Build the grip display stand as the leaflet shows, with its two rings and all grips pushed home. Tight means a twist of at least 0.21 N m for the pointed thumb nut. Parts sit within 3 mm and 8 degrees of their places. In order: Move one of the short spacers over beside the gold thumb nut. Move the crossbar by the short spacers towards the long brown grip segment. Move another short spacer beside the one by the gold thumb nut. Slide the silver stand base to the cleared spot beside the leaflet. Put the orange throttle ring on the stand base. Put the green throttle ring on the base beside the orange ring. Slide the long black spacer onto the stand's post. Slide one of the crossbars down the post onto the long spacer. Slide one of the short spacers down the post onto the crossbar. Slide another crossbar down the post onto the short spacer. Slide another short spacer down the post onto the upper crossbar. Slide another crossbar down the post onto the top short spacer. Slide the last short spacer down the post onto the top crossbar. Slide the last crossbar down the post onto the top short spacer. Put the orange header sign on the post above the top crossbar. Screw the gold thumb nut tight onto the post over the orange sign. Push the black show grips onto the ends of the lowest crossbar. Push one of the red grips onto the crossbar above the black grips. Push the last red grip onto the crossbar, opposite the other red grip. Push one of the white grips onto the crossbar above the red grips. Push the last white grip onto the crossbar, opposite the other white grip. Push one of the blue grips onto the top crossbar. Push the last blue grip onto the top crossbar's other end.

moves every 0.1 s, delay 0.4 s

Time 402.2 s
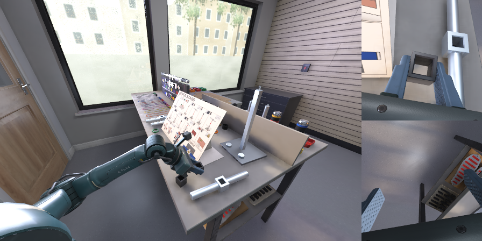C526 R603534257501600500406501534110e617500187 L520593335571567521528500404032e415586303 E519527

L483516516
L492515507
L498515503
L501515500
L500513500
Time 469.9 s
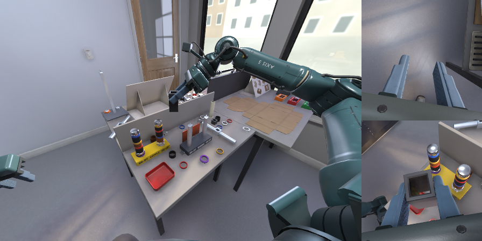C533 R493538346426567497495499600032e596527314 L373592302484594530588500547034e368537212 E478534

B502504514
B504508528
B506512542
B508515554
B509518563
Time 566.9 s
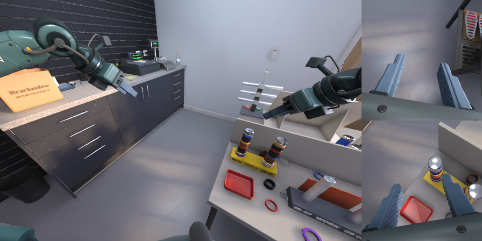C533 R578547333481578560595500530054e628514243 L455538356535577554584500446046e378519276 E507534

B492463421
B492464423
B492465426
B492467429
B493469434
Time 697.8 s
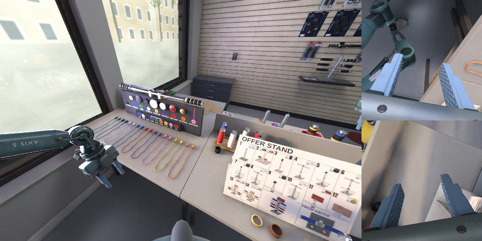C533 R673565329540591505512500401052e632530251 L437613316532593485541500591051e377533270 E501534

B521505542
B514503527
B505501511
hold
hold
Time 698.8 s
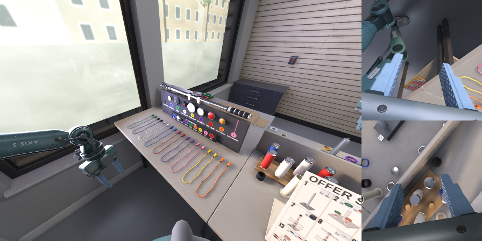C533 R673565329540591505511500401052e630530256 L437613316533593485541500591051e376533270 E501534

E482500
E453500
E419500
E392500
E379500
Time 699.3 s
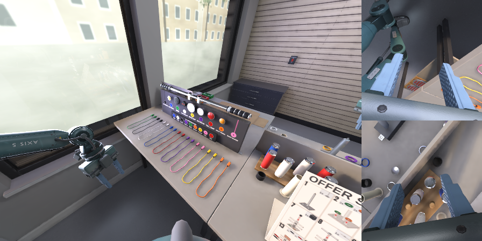C533 R672565330540591505512500401052e630530257 L436613315533593485540500592051e375533268 E500534

E383500
E403500
E437500
hold
hold
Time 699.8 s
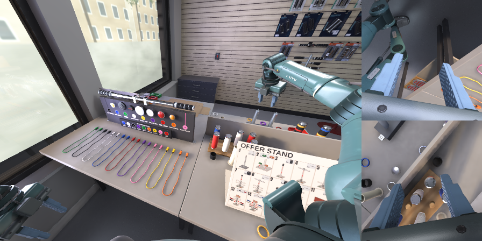C533 R603565398533591523557500418052e601530314 L402613275536593502493500600051e370533205 E472534

hold
hold
hold
hold
R500510500500500500504
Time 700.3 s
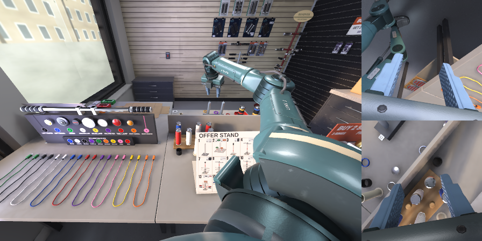C533 R551565420526591532578500437052e572530338 L392613245534593512465500594051e381533169 E456534

R501522499
R502537499
R502547499
R501552498
R501554498500501500500
R502553498
R502548498
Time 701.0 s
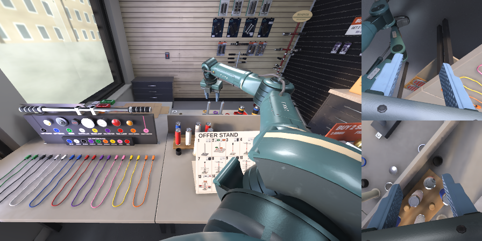C533 R551574420526591532578500437056e574533338 L392613245534593512465500594051e381533169 E456534

R501536498
R500523499
R500511500
R500503500
hold
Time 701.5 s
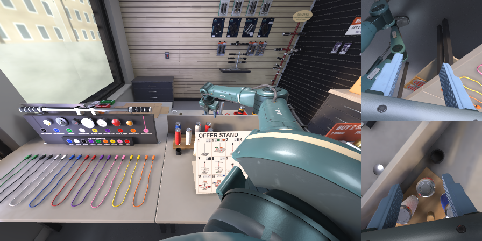C533 R552603419526591531577500436056e574539338 L392613245534593512465500594051e381533169 E456534

hold
hold
hold
R501499500
hold
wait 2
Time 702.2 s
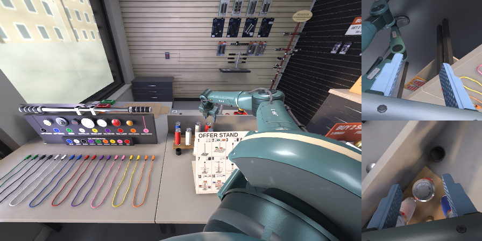C533 R552609419526591532577500436056e573541338 L392613245534593512465500594051e381533169 E456534

R497510499500500501500
R495521498499500501500
R497527498e492504503
R499527499e491504504
R500523500
R500516500
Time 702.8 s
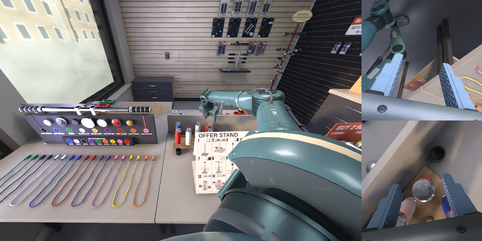C533 R552610419526591532577500436056e573541339 L392613245534593512465500594051e381533169 E456534

R500508499
hold
R500500500
R500500500500500500460
R500500500500500500460
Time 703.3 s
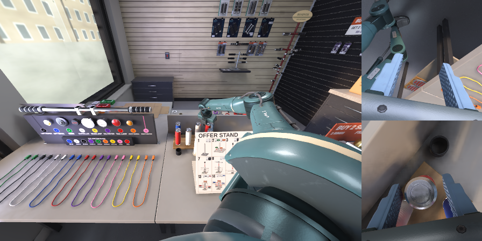C533 R551623419526592531577500436056e569544340 L392613245534593512465500594051e381533169 E456534

R500500500500500500460
R500500500500500500460
R500500500500500500463
hold
hold
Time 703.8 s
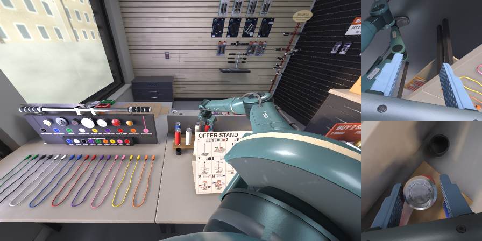C533 R551624419526592531577500436044e569545340 L392613245534593512465500594051e381533169 E456534

hold
R500489500 L491498499499501502500
R500476500 L479495498499503504500
R499465501 L466492497498504507500
R499458501 L456490496497505509500
R499449501 L449488496497506510500
R500442500 L447487495497506511500
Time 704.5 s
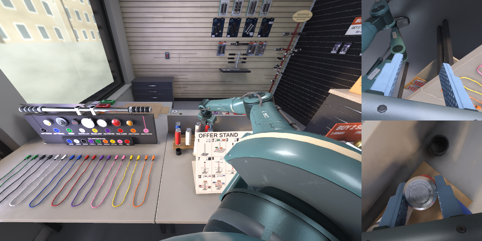C533 R551622419526592531577500436036e569544340 L391613245533594511466500594051e381533169 E456534

R500438500 L446487495497506511500
R500438501 L446487496498507511500e498493513
R499438501 L449488496498507511500e499492512
R498438501 L454488496498505510500
R500439501e489481504 L465491497499504508500
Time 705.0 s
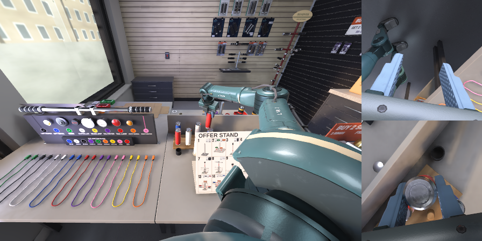C533 R550597419525592531577500437036e575538338 L367607243517598504475500597051e380530173 E456534

R500443501e487479504 L477495499499503505500
R500457500e490484502 L489498499500501503500
R499472500501500499500
R500486501
hold
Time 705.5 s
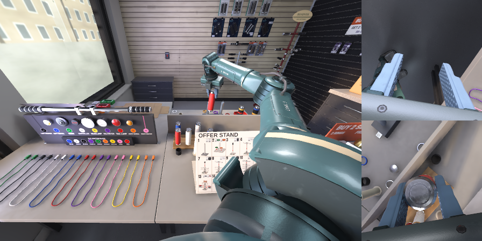C533 R551563419525592530577500437036e572530338 L341601241500600500486500599051e380527179 E456534

R500500500
hold
B499500499
B495499491
B487498476
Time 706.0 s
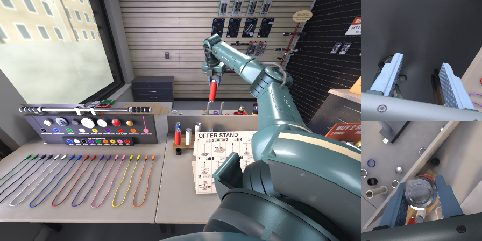C533 R551550419526592531577500437036e569525339 L338600241497600500487500599051e380527179 E456534

B479497460
L502498500 B472497447
B467496438
B464496434
B464496434
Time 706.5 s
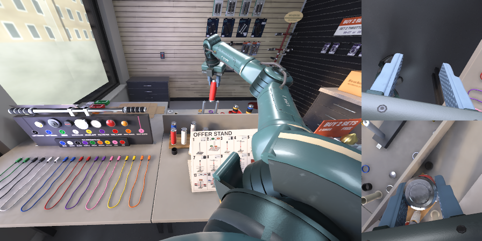C533 R551550419526591531577500436036e567525340 L338601241498600500487500599051e380527178 E456534

B468497439
B474497450
B481498463
B489498479
hold
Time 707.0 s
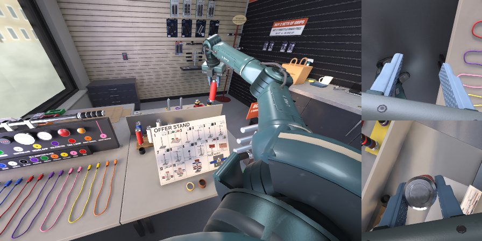C533 R551550419525592531577500436036e564525341 L338600241497600500487500599051e379527178 E456534

hold
hold
hold
hold
hold
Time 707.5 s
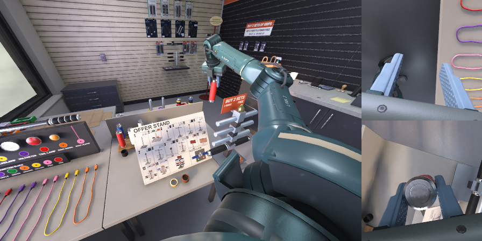C533 R551550419525592531577500437036e569525339 L338600241497600500487500599051e379527180 E456534

hold
hold
B501498499
B502495497
B503492494
B503488492
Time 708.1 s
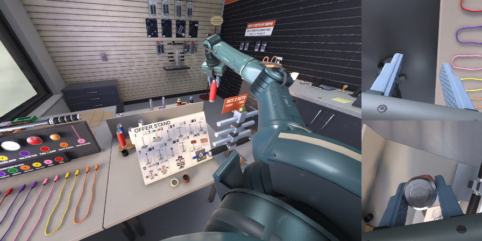C533 R551550419526592531577500437036e569525339 L338600241497600500487500599051e380527180 E456534

B505484490
B506480488
B507477486
B508475484
B509472482
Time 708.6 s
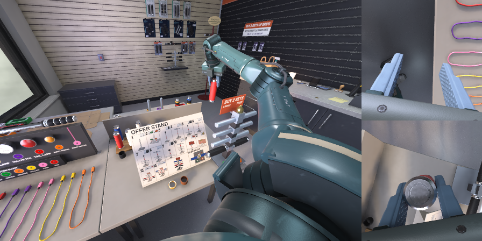C533 R551550419526591531577500437036e569525339 L338601241497600500487500599051e380527180 E456534

B509469480
B509467479
B510466478
B511464477
B511463476
